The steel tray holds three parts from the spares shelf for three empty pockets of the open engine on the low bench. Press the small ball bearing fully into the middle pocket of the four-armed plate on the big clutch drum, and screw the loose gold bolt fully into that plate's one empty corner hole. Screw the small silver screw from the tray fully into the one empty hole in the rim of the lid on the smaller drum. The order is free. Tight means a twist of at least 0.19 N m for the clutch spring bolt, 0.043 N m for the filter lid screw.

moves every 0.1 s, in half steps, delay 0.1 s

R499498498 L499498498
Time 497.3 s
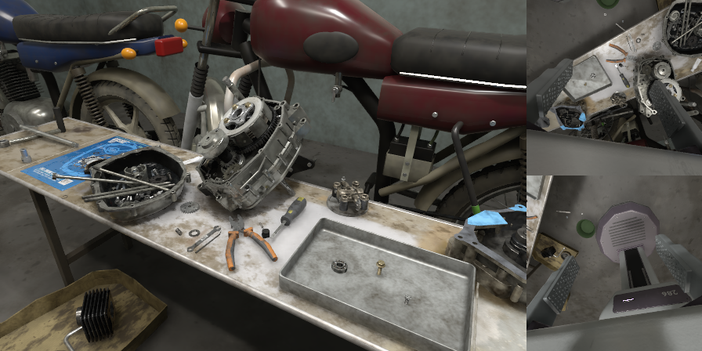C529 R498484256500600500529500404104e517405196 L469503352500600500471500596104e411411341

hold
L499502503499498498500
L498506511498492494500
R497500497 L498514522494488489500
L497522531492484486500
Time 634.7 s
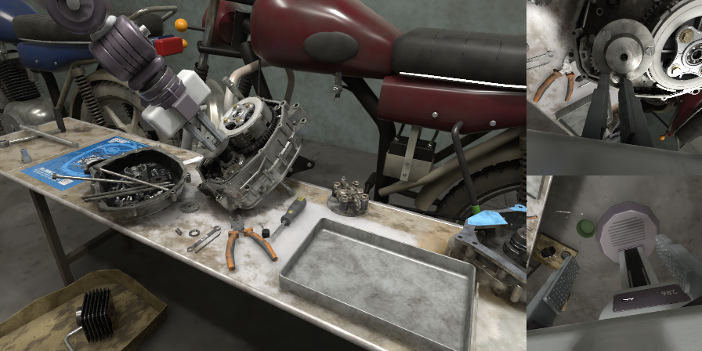C529 R498484256500600500529500404104e516405196 L475568397554580527556442559014e395466360

L501494504454432479493
L500496500487482494500
L497500497521532511500
L496502495550574524500
L495502493563594532500
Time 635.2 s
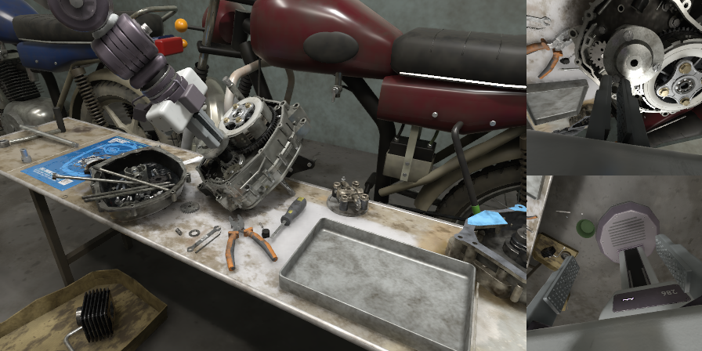C529 R498484256500600500529500404104e516405196 L475568398554580527537449577009e394467360

L493502494570604533500
L492502497570602533500
L493502498562590528500
L495500498547570523500
L497500499529542515500
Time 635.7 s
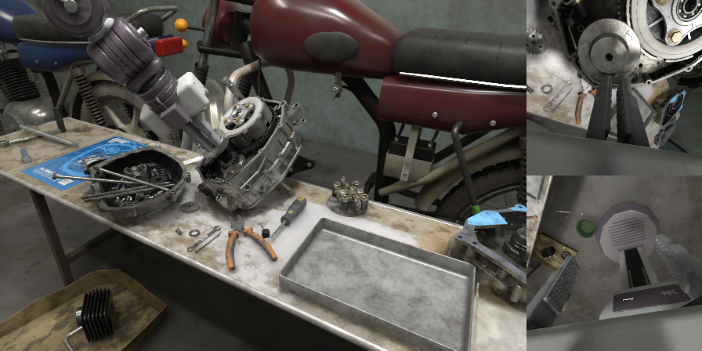C529 R498484256500600500529500404104e516405196 L474569397554580527584446493009e395466360

hold
L499498498
hold
hold
L501496497484478491505
L502494499468452482500
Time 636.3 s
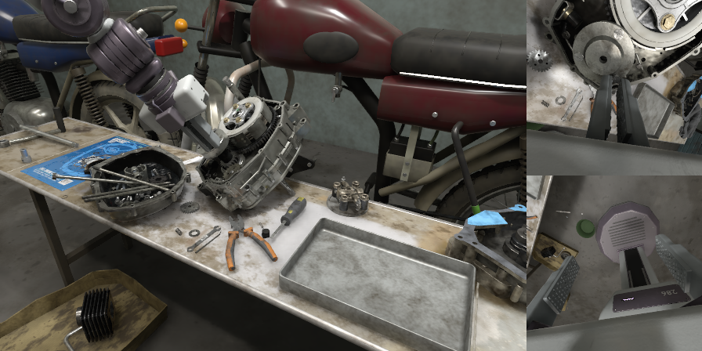C529 R498484256500600500529500404104e516405196 L474569397554580527584451479009e395465360

L504492499448424475500
L504494499437406470500e493510498
L504492500432398466500
L505492502432396466500
L501494504440410471500
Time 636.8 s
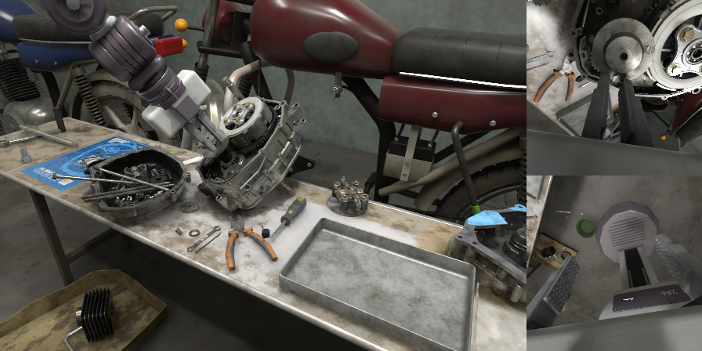C529 R498484256500600500529500404104e516405196 L475568397554580527556442559014e394467360

L501496504455434478492
L500498500487482494500
L499500496519530510500
L497502493547572523500
L495502493563594530500
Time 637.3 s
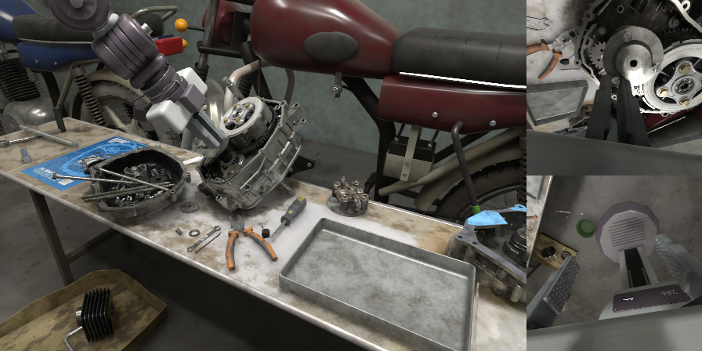C529 R498484256500600500529500404104e516405196 L475568398554580527537449577009e394467360

L493502494570604533500
L493502494570604533500
L494502496560588529500
L495500498545566522510
L499498496513518506504
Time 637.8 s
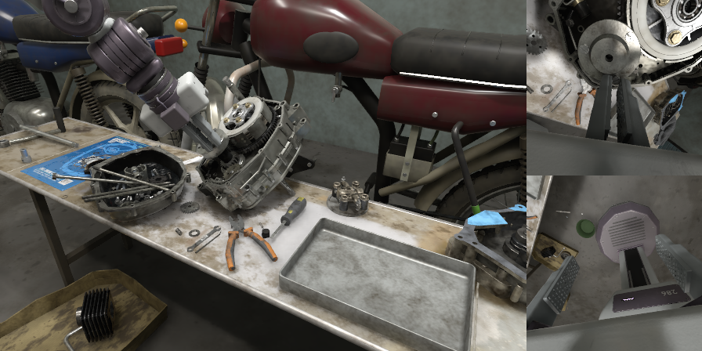C529 R498484256500600500529500404104e516405196 L474569397554580527584446494009e395465360

L501496497479470491500e493508498
L504494499453428477500
L505492502437408470500
L505492502432398466500
L503492503432398466500
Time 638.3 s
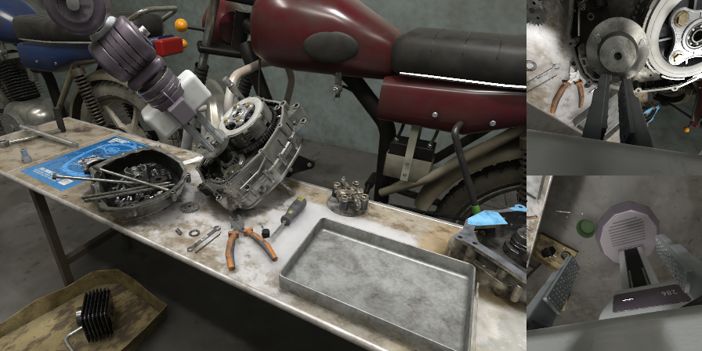C529 R498484256500600500529500404104e516405196 L475568397554580527568440542013e395466360

L503494501440412471500
L501496502455434478493
L500498500489482493500
L499500496521530509500
L495502493548570525500
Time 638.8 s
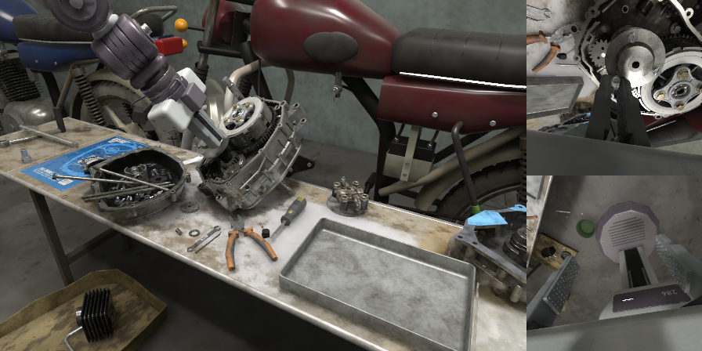C529 R498484256500600500529500404104e516405196 L476568398554580527527453584009e394467360

L495502493563592532500
L493502494570604533500
L494502496568604534500
L492502497560588529500
L495500498545566522505e503504501
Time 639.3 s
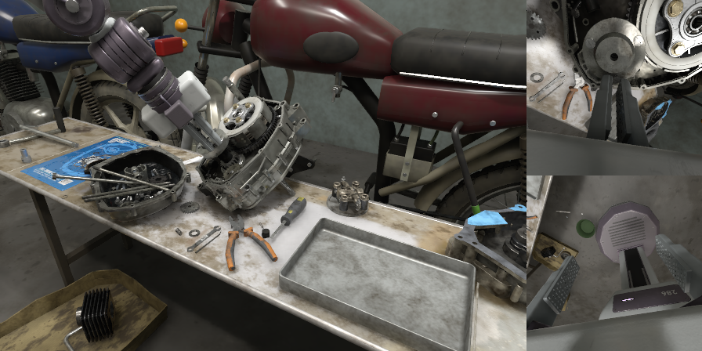C529 R498484256500600500529500404104e516405196 L474569397554580527581443508008e395466360

L497498499513518506500
L501494497479470491500
L504492499453428477500
L504492500437406470500
L505494502430396467500
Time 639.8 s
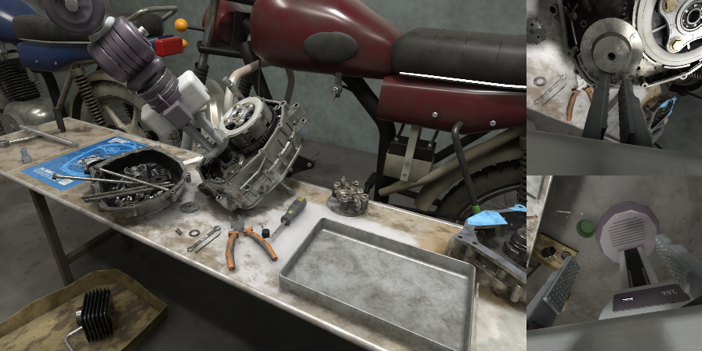C529 R498484256500600500529500404104e516405196 L475568397554580527577441522013e395466360

L505492502432398466500
L503494503440412471500
L501494502455434478493
L500498500489482493500
L499500496521530509500e496506500
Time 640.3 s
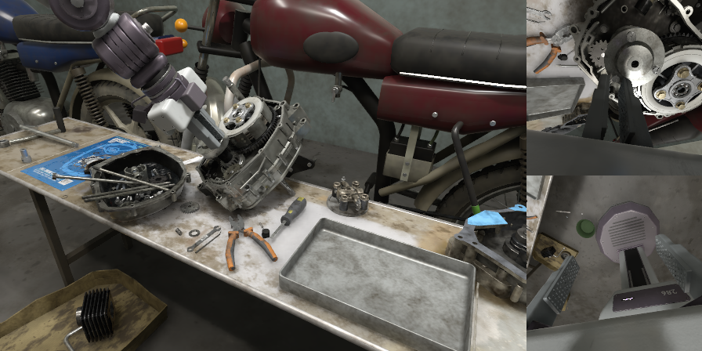C529 R498484256500600500529500404104e516405196 L476568398554580527523456587011e395467360

L496502495549570522500
L495502493563594530500
L493504494571604535497
L492504497571602535500
L493502498561590531500
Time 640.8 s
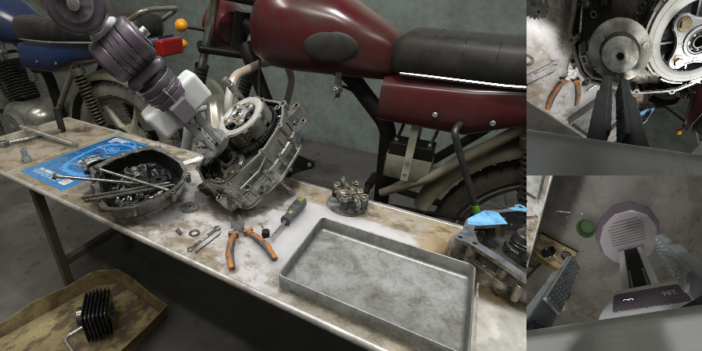C529 R498484256500600500529500404104e516405196 L475569397554580527575440528008e395466360

L496500500545566522506
L497498499510518505500
L502496499481470488500
L504494499453428477500
L506492498437406470500
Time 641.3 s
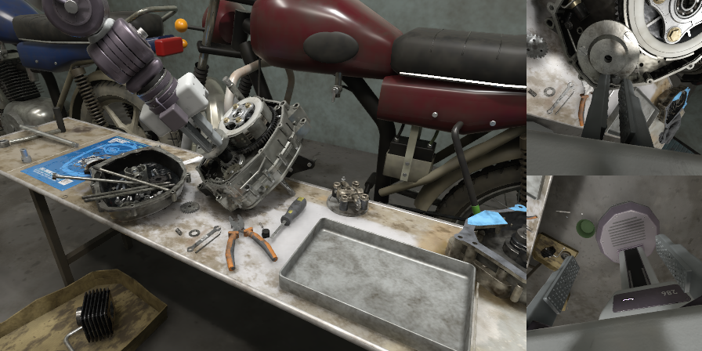C529 R498484256500600500529500404104e516405196 L474569397554580527582443503014e395466360

L504492500430396467500
L503492503432398466500
L501494504440412471500e493510498
L503494501455434478492
L502496499489482493500
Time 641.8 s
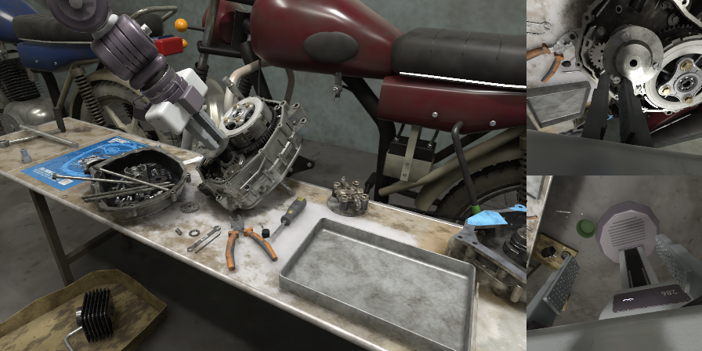C529 R498484256500600500529500404104e516405196 L475568398554580527530452583014e394467360

L499500496521530509500
L496502495547572523500
L495504493563592532500
L493504494571604535500
L492504497570602533500
